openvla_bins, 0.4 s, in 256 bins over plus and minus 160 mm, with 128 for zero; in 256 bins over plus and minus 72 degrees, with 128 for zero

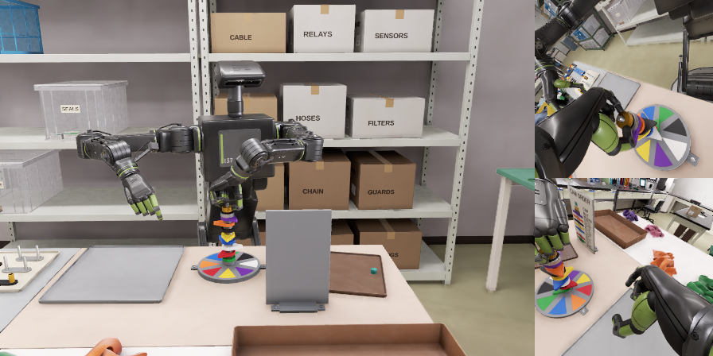R -323 109 1279, 35 85 39, 42 23 -88, 40, tips 15 9 115, 15 85 116, 6 44 74, -10 40 66, -21 39 60. L -124 99 1330, 0 96 27, 88 13 -46, 16, tips 18 -26 106, 18 -68 108, 6 -45 63, -10 -42 57, -22 -41 52. Base. Camera 642, 0 -96 -26

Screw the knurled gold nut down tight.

128 128 128 128 128 128 106 128 128 128 128 128 128 128 128 128 128 128 128 128 128 128 128 128 127 128 98 120 55 128 133 129 128 124 129 128 128 128 128 128 128 128 129 129 128 128 128
